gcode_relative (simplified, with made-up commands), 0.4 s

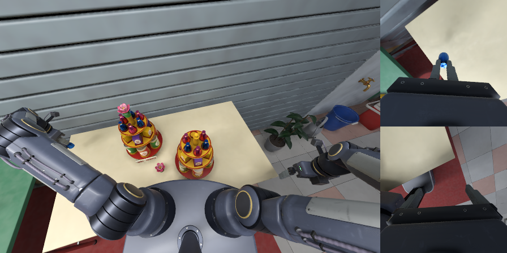R 177 -438 222, 0 0 -100, -7 -100 0, 110. L 388 703 122, 0 0 -100, -32 -95 0, 15. Base. Head 0 56. Camera 42 2 795, 56 0 -83, 0 -100 0

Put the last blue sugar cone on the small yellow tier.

T2 G91 G1 X31.9 Y-65.8 Z41.3 A-0.5 B0.0 C0.0 S12.5
